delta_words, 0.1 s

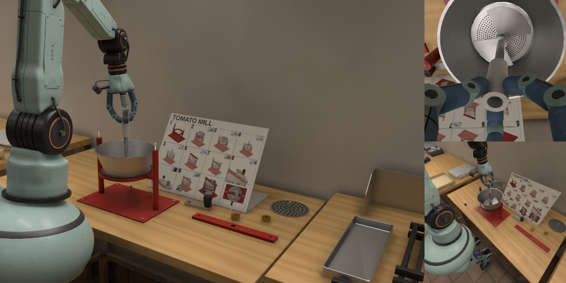R -280 315 1364, 12 99 2, -35 2 94, 18, tips 0 -15 146, 14 9 146, -17 9 146. Base. Camera 616, 1 27 96, 100 -3 0

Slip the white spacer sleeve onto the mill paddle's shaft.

R down 9 tipaway 0 close 15t499520489i476488485m526484482 B500500500
